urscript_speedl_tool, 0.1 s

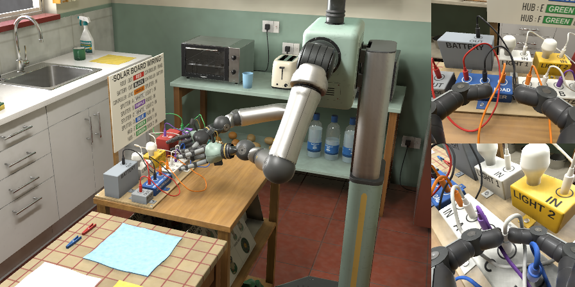R -154 872 2062, -81 37 -46, -47 7 88, 3, tips 0 -9 128, 23 86 141, 0 12 129, -23 95 136. L -100 788 1847, -91 21 35, 36 1 93, 21, tips 0 20 129, 23 -102 129, 0 -18 130, -23 -103 129. Base. Camera 947, 0 37 93, 100 -1 0

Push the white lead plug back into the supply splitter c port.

speedl(in_tool([-0.030, 0.004, 0.003, 0.00, 0.00, 0.00]), a=5) # right
rq_move(255) # right
set_thumb([0.000, 0.000, 0.000]) # right
set_index([0.000, -0.016, 0.007]) # right
set_middle([0.000, 0.000, 0.000]) # right
set_ring([0.000, -0.011, 0.006]) # right
speedl(in_tool([0.000, 0.000, 0.000, 0.00, 0.00, 0.00]), a=5) # left
rq_move(213) # left
set_thumb([0.000, 0.000, 0.000]) # left
set_index([0.000, 0.000, 0.000]) # left
set_middle([0.000, 0.000, 0.000]) # left
set_ring([0.000, 0.000, 0.000]) # left
set_base([0.000, 0.000, 0.00])
